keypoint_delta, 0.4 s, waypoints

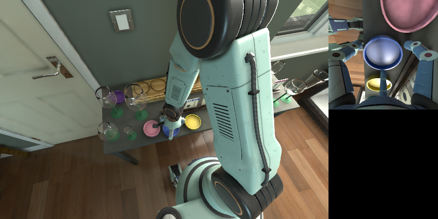R 40 698 254, 0 100 0, 11 0 99, 105, tips 0 -61 147, 52 30 147, -52 30 147. Base. Head -14 62. Camera 717, 0 88 47, 100 0 0

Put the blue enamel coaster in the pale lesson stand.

R500500500503500522498500478t500514500i491494500m509494500 B500500500 E501500
